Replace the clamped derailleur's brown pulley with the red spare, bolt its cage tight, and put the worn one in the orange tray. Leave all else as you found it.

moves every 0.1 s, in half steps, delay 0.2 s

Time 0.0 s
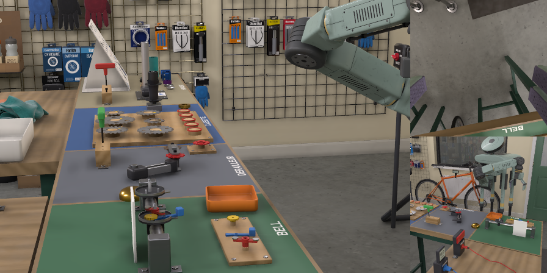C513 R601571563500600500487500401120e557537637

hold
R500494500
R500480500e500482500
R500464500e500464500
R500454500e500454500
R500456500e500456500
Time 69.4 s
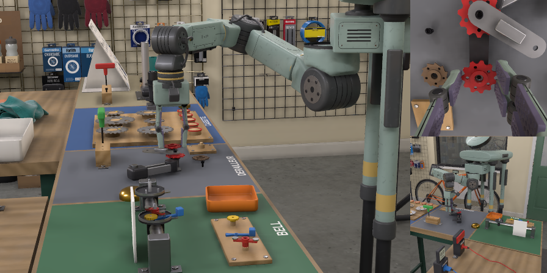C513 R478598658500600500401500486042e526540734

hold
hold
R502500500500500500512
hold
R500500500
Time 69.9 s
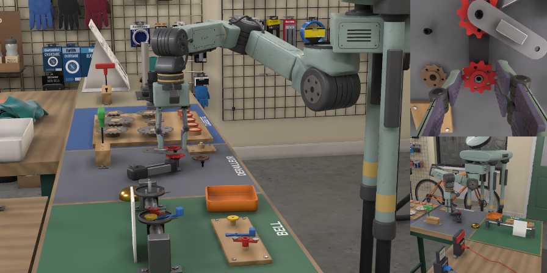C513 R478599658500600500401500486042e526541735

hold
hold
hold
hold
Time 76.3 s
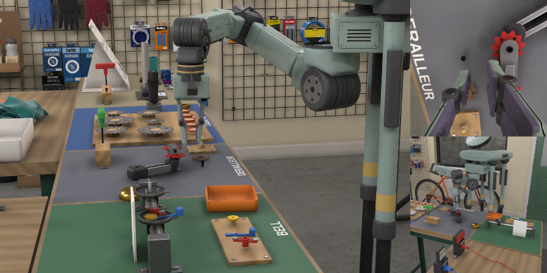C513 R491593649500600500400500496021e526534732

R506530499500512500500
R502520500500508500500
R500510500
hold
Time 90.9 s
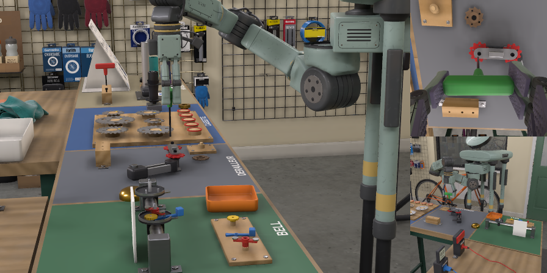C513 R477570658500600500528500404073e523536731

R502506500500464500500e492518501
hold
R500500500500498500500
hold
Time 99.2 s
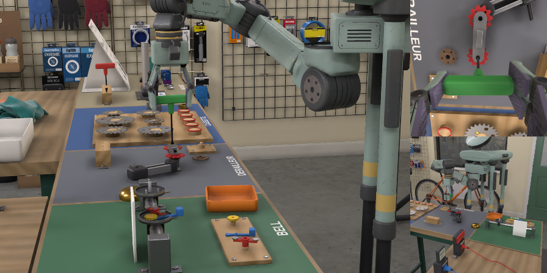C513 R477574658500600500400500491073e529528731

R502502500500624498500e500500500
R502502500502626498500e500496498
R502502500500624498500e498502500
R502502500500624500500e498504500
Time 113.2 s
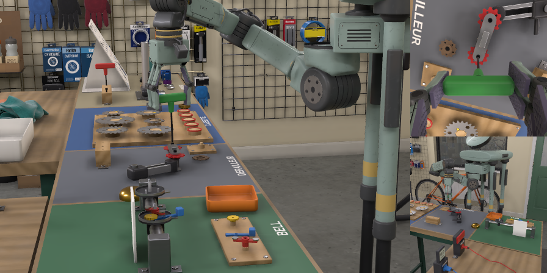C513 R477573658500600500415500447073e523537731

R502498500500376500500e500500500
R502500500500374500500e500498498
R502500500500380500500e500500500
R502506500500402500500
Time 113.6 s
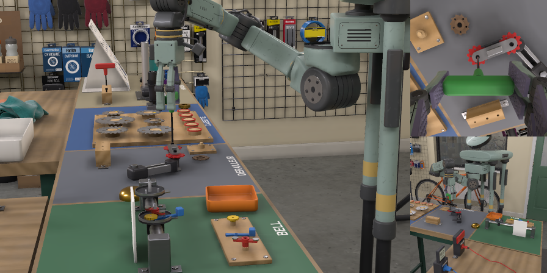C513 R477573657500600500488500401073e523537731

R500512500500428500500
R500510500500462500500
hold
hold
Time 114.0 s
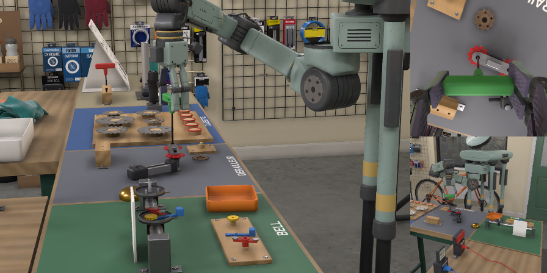C513 R478574657500600500555500417073e522540732

R500502500500550500500e514474500
R498502500500600498500
R498502500500622498500
R498502500500626500500
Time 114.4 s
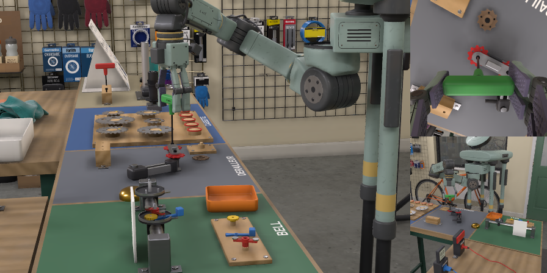C513 R478574657500600500550500413073e522539732

R500502500500626500500e522464495
R500502502500622500500e506490497
R500502502500622500500e502496500
R500502502500624500500e500500500
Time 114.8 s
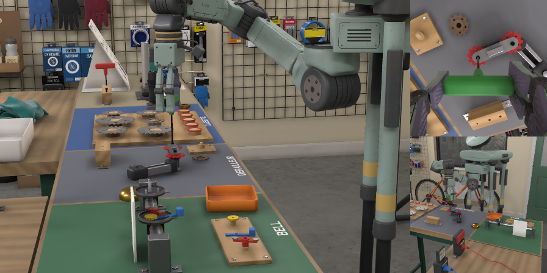C513 R477574657500600500463500407073e528529731

R500502502500626500500e498506500
R500502502500624498500e502498500
R500502502500624498500e502494500
R502502502502626500500e500498500
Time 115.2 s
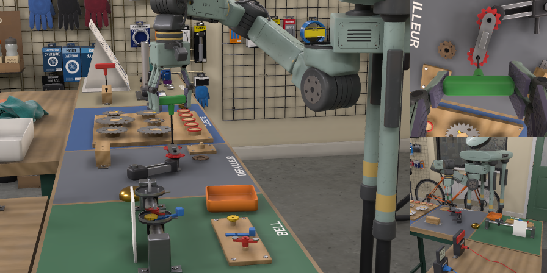C513 R477574658499600500405499470073e528529731

R502502502502626500500e500498498
R502502502500626498500e500500498
R502502502500626498500e498504500
R502502500502624498500e498500498
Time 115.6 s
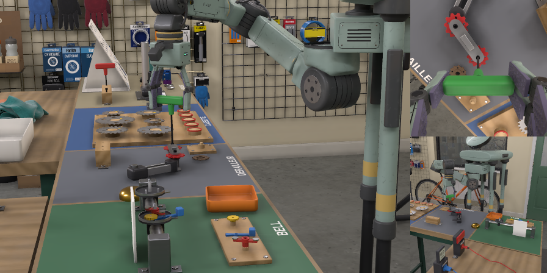C513 R477574658499600500416499555073e529528731

R502502500502624498500e500496498
R502502500502624498500e496502501
R502502500500626500500e496504501
R502502498500624500500e500498498
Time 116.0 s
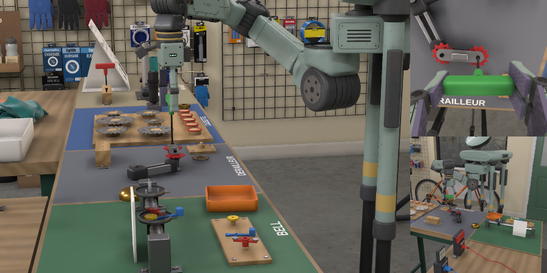C513 R478574658500600500491500600073e529528731

R502502498500626498500e498500498
R500502498500626498500e496504499
R500502498500626498500e502494498
R500500498500612500500
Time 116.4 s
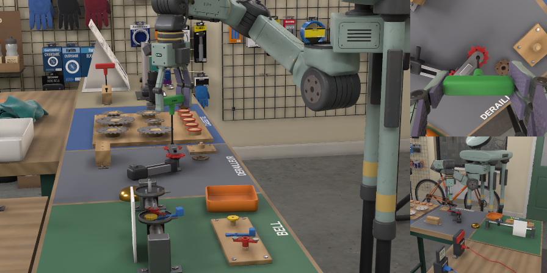C513 R478574658499600500572500569073e529528731

R502496500500550500500
R502490500500480500500
R500488502500428498500e477538507
R500492502500404498500e473544506
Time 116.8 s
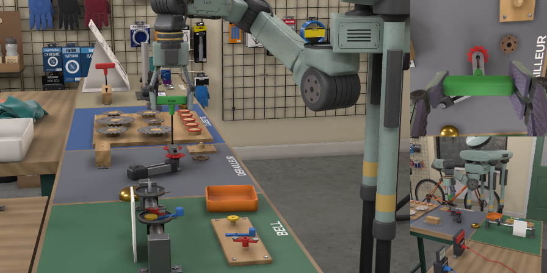C513 R478574657500600500600500508073e530525730

R500500500500396500500e478538505
R500500500500394502500
R500500500500394500500e480534501
R498500502500394500500e490516499
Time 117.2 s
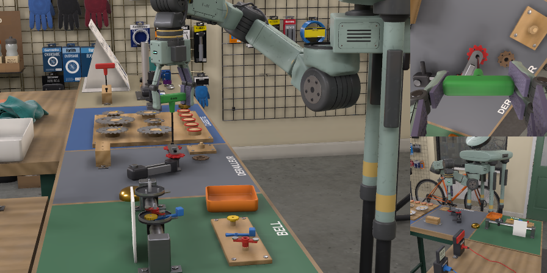C513 R478573658500600500577500564073e526533731

R498500502500396500500e500498500
R500500502500398500500e500498500
R500500500500396500500e504494499
R498502500500396500500e498504498
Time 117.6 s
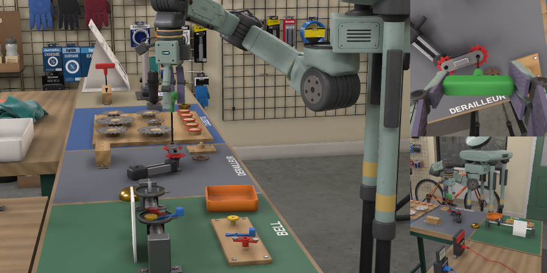C513 R478573658500600500511500599073e524537732

R498506500500414500500e496510501
R498510500500436500500e502500502
R500508500500464500500e506490501
Re504494501
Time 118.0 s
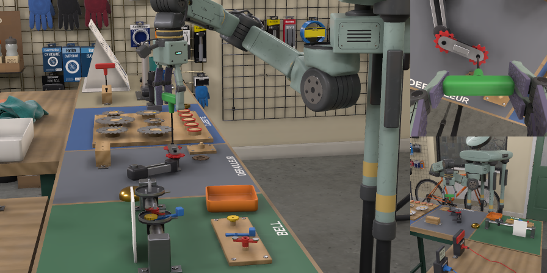C513 R478573658500600500444500583073e523538732

hold
hold
R500502500500548500500
R502502500500596500500
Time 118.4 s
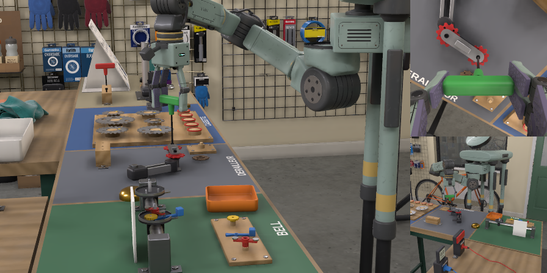C513 R478574658500600500432500573073e524536732

R502502500500620500500e525456494
R502502500500622498500e516472496
R502502500500624498500e504492497
R502502500500618500500e504492497
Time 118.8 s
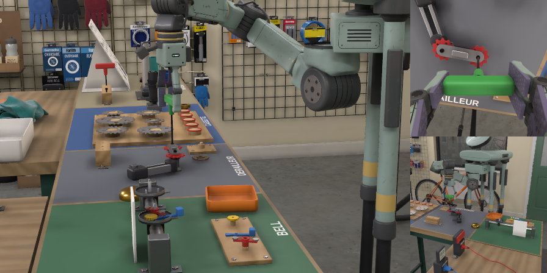C513 R478574658499600500478500598073e528530731

R500502500500592500500e500502502
R500502500500564500500e496508503
R500502500500550500500
R500502502500548500500
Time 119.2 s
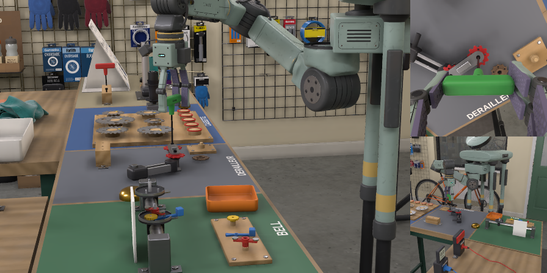C513 R478574658500600500551500586074e529529731

R500500502500546500500e504496501
R500500502500546500500e492514503
R500500502500546500500
R499500504500548500500
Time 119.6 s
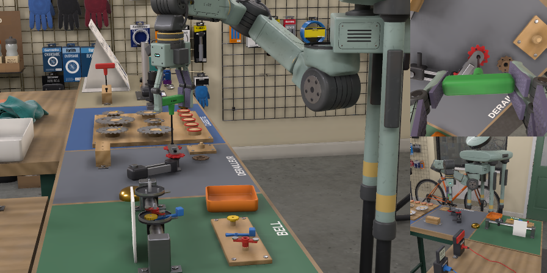C513 R478574657500600500575500567074e529528731

R500500500500494500500
hold
hold
hold
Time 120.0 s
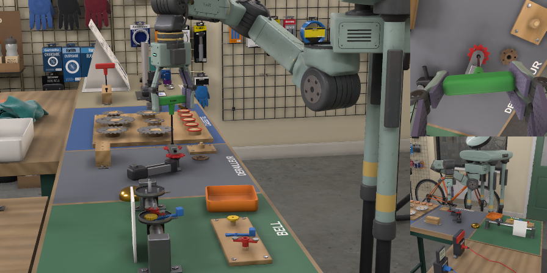C513 R478574657500600500585500553074e528529731

hold
R500490500
R500482500500496500500
R500482500500476500500
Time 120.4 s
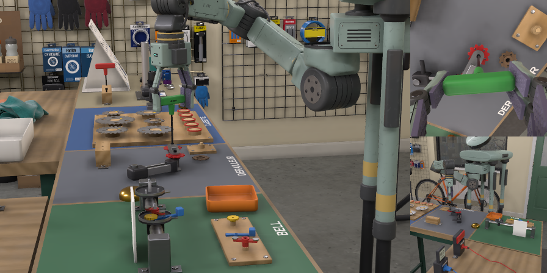C513 R478574657500600500582500558074e528530731

R502486498500452500500
R501490494500422500500
R501490490500398500500
R500492486502386500500e473524492
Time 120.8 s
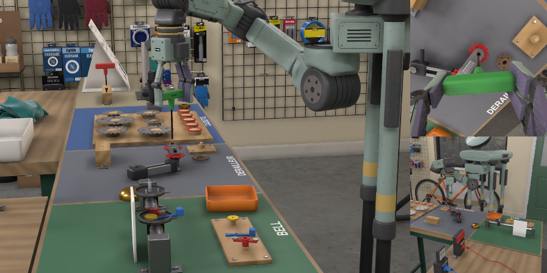C513 R478571657500600499566500575074e527530731

R502496484502384500500e480510489
R503496481500384500500e488498489
R503498477500384500500e490494489
R503500475500384500500e484500488
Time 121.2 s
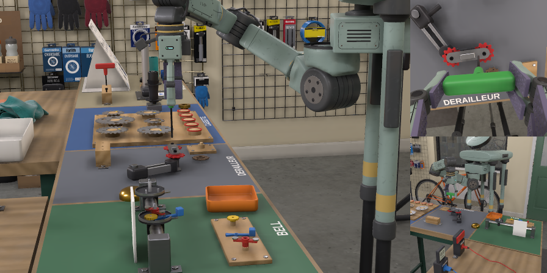C513 R479569654500600500491500600074e521535729

R504500473500384500500e482502486
R503500475498386500500e482504486
R503500477500386500500e488496487
R503500477500384500500e486500486
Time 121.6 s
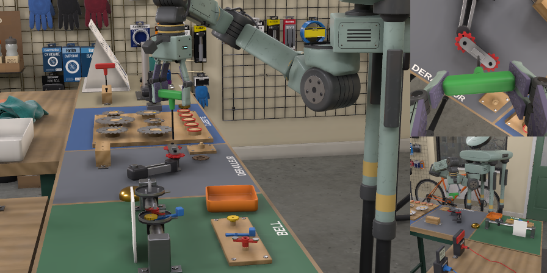C513 R479569649500600500420500560074e518535726

R503500479500384500500e488496486
R502500482500386500500e484508488
R502500482500384500500e486504488
R502502484500382500500e490500489
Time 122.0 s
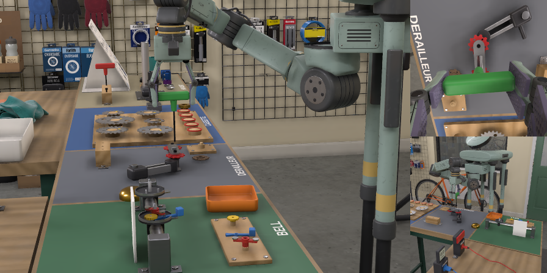C513 R480569644500600500402500482074e515535724

R502504486500386500500e491502491
R502506488500386500500e495498493
R501508490500384500500e493504495
R501506494500386500500e495502497
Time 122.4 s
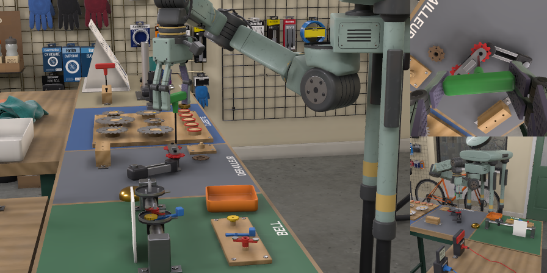C513 R480570641500600500448500415074e513536721

R501506496500384500500e498502498
R502506498502384500500e495504497
R500506498502390500500e494508497
R500504498500408500500e498502498
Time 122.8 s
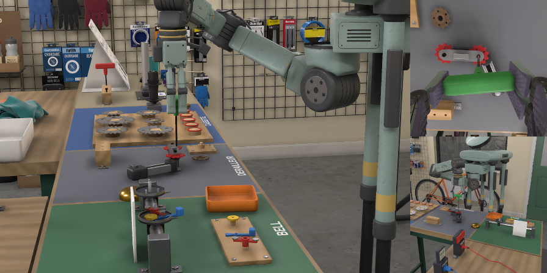C513 R480571640500600500528500404074e512536720

R500504500500430500500
R500502502500464500500
R500500500500488500500
hold
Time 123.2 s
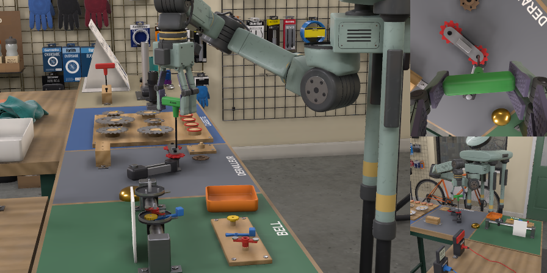C513 R480572640500600500577501436074e511538720

hold
R496504499
R494506497500500498500
R495510497
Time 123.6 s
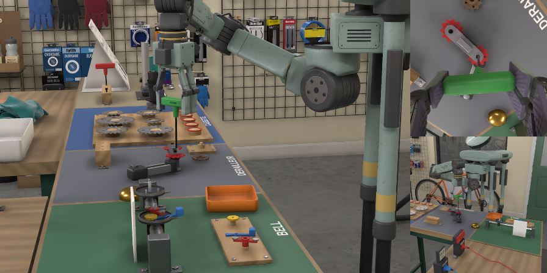C513 R480572639499600500579501438074e510539720

R500510498
hold
R500504500
hold
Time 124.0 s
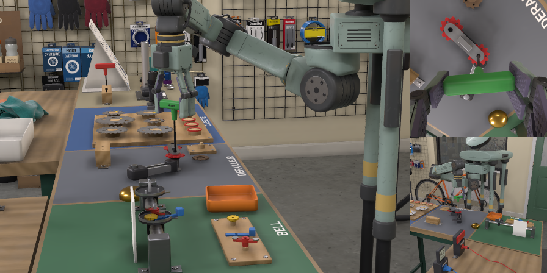C513 R480574639500600501579500438074e509539720

hold
R500504500500548500500e515476506
R498504502500596500500
R499504504500622500500
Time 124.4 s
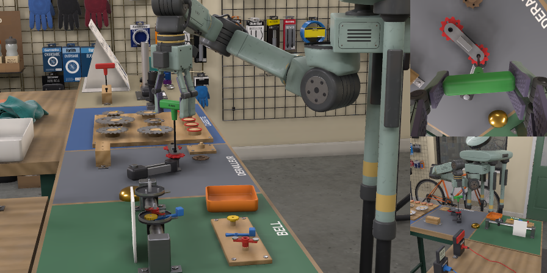C513 R479574639500600500577500436074e509540720

R499502504500622500500
R501502504500620500500e518474502
R501500504500620500500e508492503
R501500504500624500500e504496501
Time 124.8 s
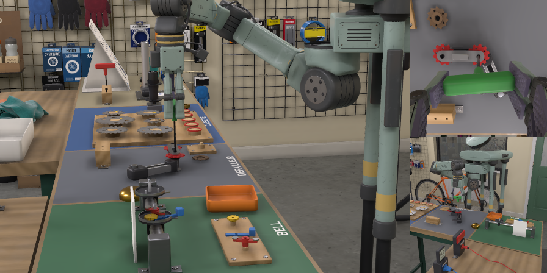C513 R479574640500600500504500400074e515530721

R503500504500622500500e502500502
R503500504502624500500e498506502
R502500502502624500500e500502500
R504500501502626500500e502496500
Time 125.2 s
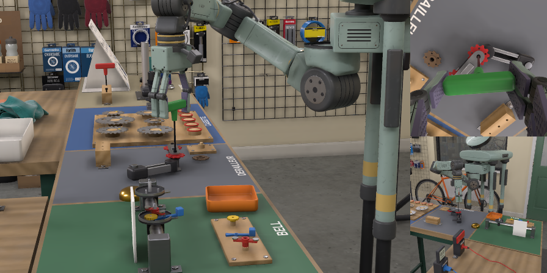C513 R480574640500600499427500432074e517529721

R504500501502620500500e504492499
R504500499502594498500e498502500
R502500500500564498500
R502500500500550498500
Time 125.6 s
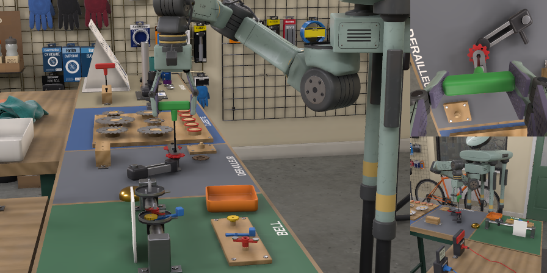C513 R480574641500600500400500509074e517529722

R502500500500548498500e504492499
R502500500500548498500e492512501
R502500500500548498500
R502500500500546498500
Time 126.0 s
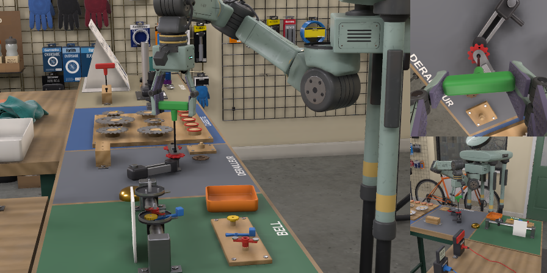C513 R480574641500600501409500540074e518528722

R502500500500546500500e506492501
R502500500500546500500e496510503
R502500500500546500500e494512503
R500500500500490500500e504492499
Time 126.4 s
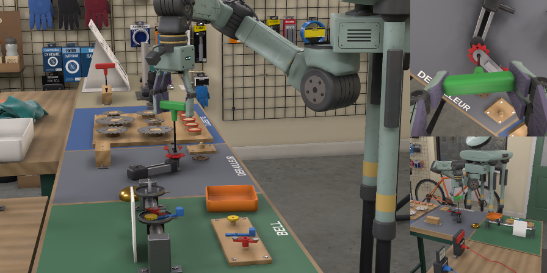C513 R481574641500600501424500565074e517528721

hold
hold
hold
hold
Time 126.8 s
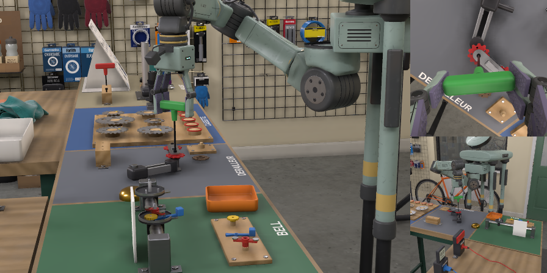C513 R481574641500600501423500564074e517528722

R500492500500498500500
R498482500
R489472506502506500500
R474468514502516500500
R450474529502526502500
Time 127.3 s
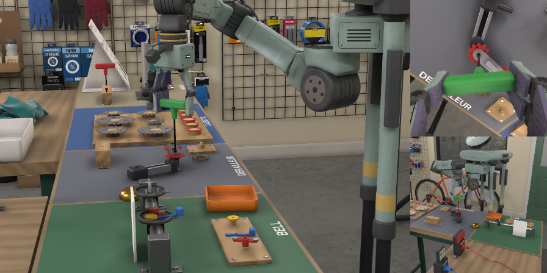C513 R481573641500600501423500564074e517528721

R427484542504532501500
R408494551504536501500
R400498554506538503500
R399500556506538503500
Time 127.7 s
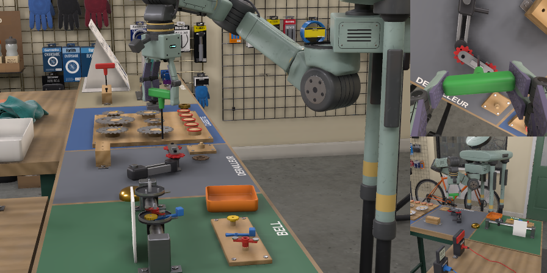C513 R471568646500600502435498576074e518525720

R399500556505538503500
R408502549505536505500
R417504546507538505500
R434510535507536505500
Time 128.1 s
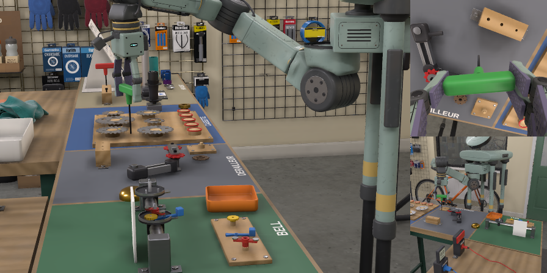C513 R451567657501600505457496590074e514524715

R448518529505536505500
R466524519505530505500
R481526511503522506500
R492522503501512504500
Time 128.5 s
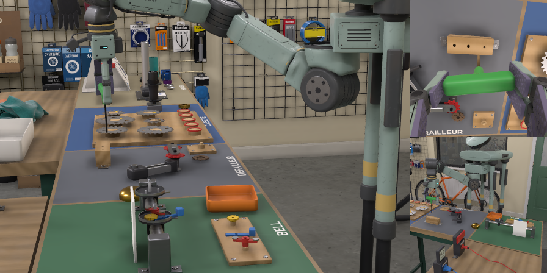C513 R436569666501600509483491598074e509525710

R498516502
R500512500
hold
hold
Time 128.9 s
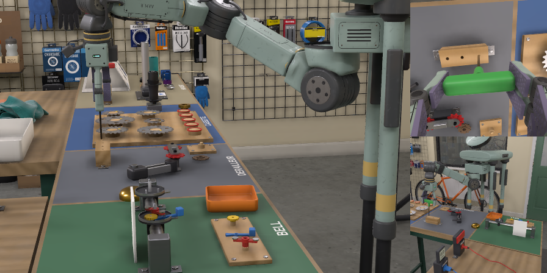C513 R434574667499599510494490599074e508527710

R500500500
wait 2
R502502502
R505504503502502500500
R505506503
R502506502
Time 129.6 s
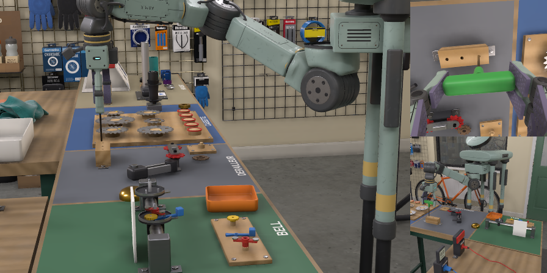C513 R434575667499599510493490599074e509527711

R502506498
R501502496
R499504496
R500506500
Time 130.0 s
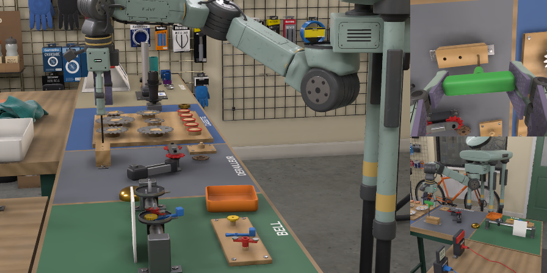C513 R434576668499599511494489599074e509527711

R500508502
hold
hold
hold
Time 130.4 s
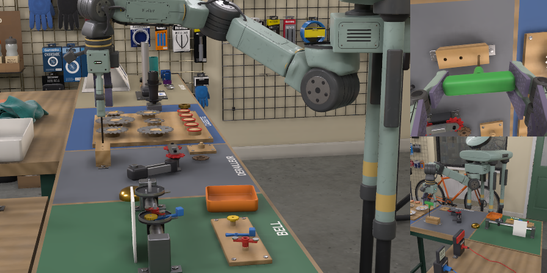C513 R434577667499599511494489599074e509528711

R499506506492500499500
R500512512486500498500
R498518514484502498500
R499520510488500500500
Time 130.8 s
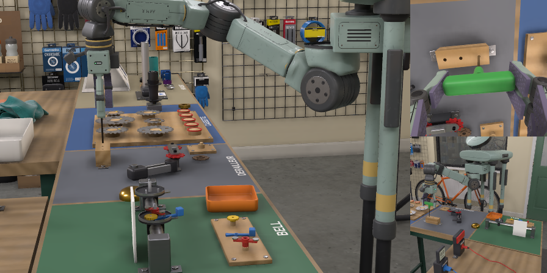C513 R434578668500600508494492600074e509529712

R501520506
R500520502498500500500
R500516500
R500512500500500500516
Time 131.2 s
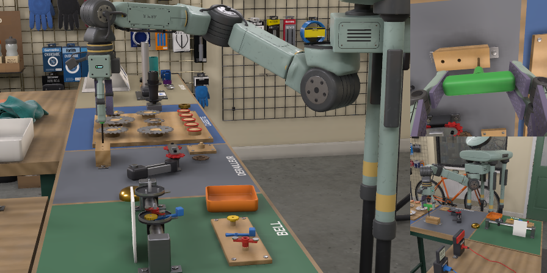C513 R434582670500600500494500600074e510533717

hold
hold
hold
hold
